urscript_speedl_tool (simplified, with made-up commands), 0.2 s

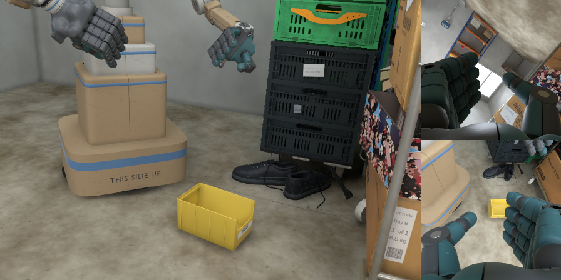R -291 198 1156, 57 68 47, 78 -25 -57, 53, tips 0 -41 181, 43 38 184, 14 38 184, -14 38 184, -43 38 184. L 86 228 1290, -18 19 -97, 79 61 -3, 44, tips 0 36 180, 43 -33 184, 14 -33 184, -14 -33 184, -43 -33 184. Camera 828, 2 37 93, 100 -5 0

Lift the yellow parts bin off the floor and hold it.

right: speedl(in_tool([0.038, -0.042, 0.049, -0.26, 0.23, 0.34]), a=5)
right: rq_move(168)
right: set_thumb([0.000, 0.000, 0.000])
right: set_index([0.000, 0.000, 0.000])
right: set_middle([0.000, 0.000, 0.000])
right: set_ring([0.000, 0.000, 0.000])
right: set_little([0.000, 0.000, 0.000])
left: speedl(in_tool([-0.025, 0.101, 0.022, -0.38, -0.59, -1.11]), a=5)
left: rq_move(182)
left: set_thumb([0.000, 0.000, 0.000])
left: set_index([0.000, 0.000, 0.000])
left: set_middle([0.000, 0.000, 0.000])
left: set_ring([0.000, 0.000, 0.000])
left: set_little([0.000, 0.000, 0.000])
